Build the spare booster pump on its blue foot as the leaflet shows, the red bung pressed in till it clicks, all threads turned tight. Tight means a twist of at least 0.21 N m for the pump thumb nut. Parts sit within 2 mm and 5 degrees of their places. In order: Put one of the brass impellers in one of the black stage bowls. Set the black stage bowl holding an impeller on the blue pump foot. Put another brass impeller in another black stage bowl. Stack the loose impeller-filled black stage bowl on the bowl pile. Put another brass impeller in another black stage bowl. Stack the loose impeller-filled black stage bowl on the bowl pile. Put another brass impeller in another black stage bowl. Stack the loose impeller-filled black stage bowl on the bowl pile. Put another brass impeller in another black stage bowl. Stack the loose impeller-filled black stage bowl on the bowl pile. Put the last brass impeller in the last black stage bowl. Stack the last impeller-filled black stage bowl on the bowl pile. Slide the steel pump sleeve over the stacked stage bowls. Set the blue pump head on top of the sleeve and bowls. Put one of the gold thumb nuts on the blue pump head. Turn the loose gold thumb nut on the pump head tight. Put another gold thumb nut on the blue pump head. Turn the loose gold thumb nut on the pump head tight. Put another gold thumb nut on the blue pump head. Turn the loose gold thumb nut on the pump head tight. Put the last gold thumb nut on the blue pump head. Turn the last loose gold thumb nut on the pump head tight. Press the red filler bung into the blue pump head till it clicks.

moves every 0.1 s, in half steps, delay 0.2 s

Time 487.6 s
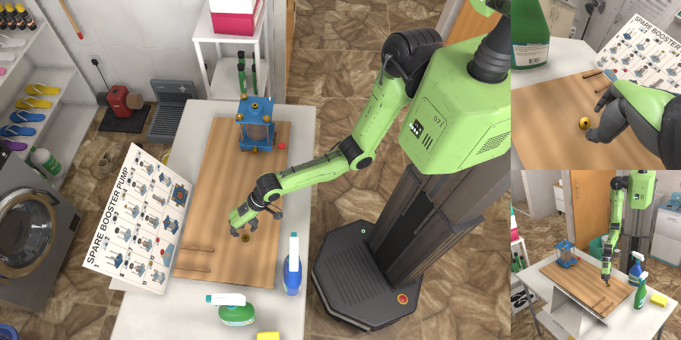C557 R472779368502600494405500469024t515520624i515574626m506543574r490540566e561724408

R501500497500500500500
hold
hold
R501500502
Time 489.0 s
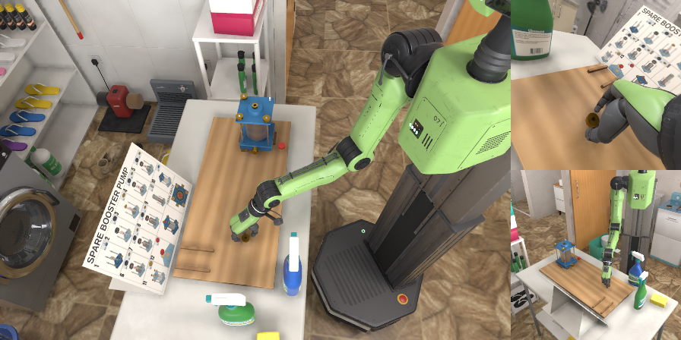C557 R472788368502600494405500469024t515520624i515574626m506543574r490540566e559724407

hold
Rt500504500i500495500
Rt500510500
Ri500494500
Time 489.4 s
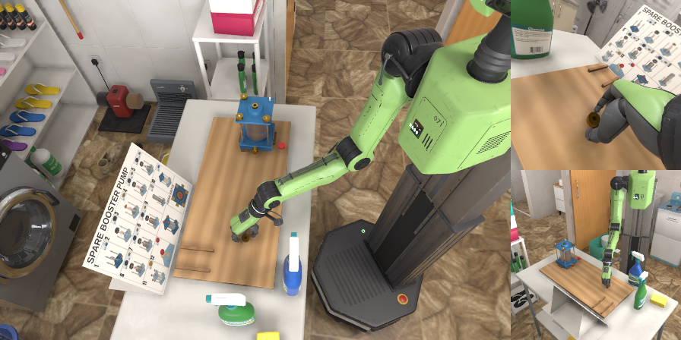C557 R472788368502600494405500469023t515520624i515573626m506543574r490540566e559724407

Rt500504500i500494500
Rt500498500i500494500
Rt500502499i500496499
Rt501508498i501494498m500500497r500501498
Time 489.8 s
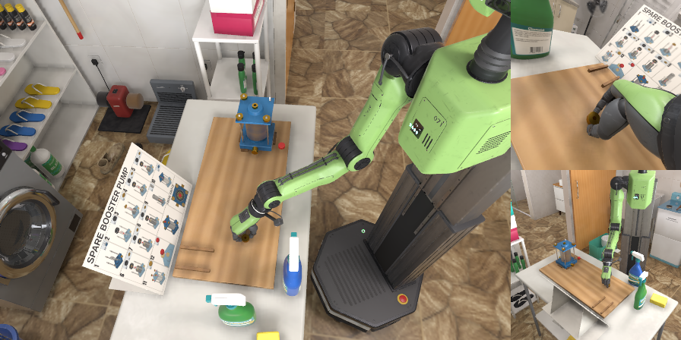C557 R472788368502600494405500469013t515528624i515568626m506543574r490540566e559724407

Rt501513497i501492497r500500497
Rt501511498m500500497
Rt501510498i501491498m500500497r500500497
Rm500500497r500500497
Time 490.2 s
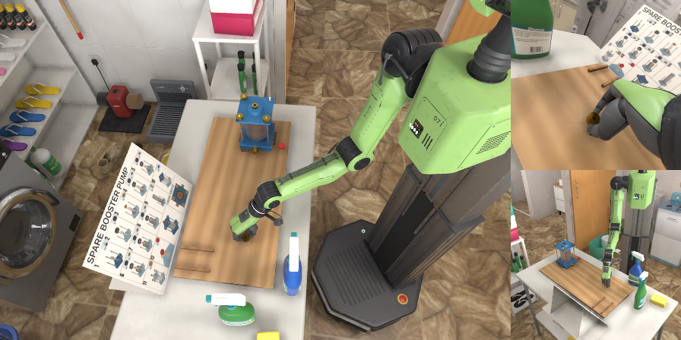C557 R472788368502600494405500469011t515529624i515566625m506544572r490540564e559724407

Rm500500497
Rm500500497r500500497
hold
Rm500500497r500501497
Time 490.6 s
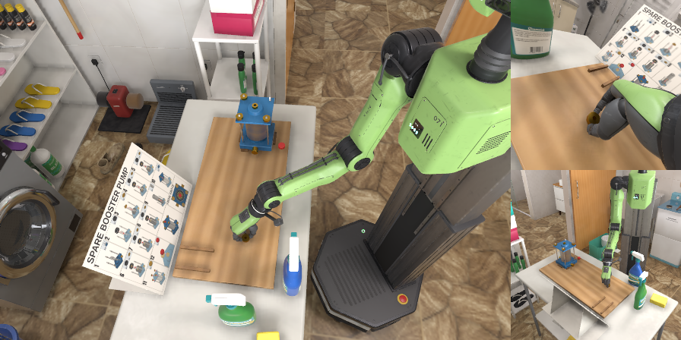C557 R472788368502600494405500469011t515529624i515566625m507544568r490540560e559724407

hold
R502498499m500500497r500501498
hold
hold
